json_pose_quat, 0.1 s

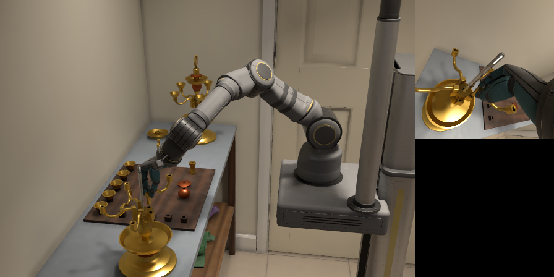R 505 309 215, 8 12 -99, 85 -53 0, 6, tips 13 31 105, 18 50 106, 4 48 106. Base. Camera 146 1336 857, 17 -89 -42, -98 -18 -2
{"arm": {"position": [0.505, 0.309, 0.215], "rotation": [0.033, -0.872, -0.485, -0.061], "gripper": 0.006, "thumb": [0.013, 0.031, 0.105], "index": [0.018, 0.050, 0.106], "middle": [0.004, 0.048, 0.106]}, "base": [0.000, 0.000, 0.000]}

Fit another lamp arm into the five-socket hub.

{"arm": {"position": [0.507, 0.311, 0.212], "rotation": [0.020, -0.871, -0.489, -0.043], "gripper": 0.000, "thumb": [0.016, 0.051, 0.097], "index": [0.017, 0.037, 0.101], "middle": [0.004, 0.040, 0.102]}}
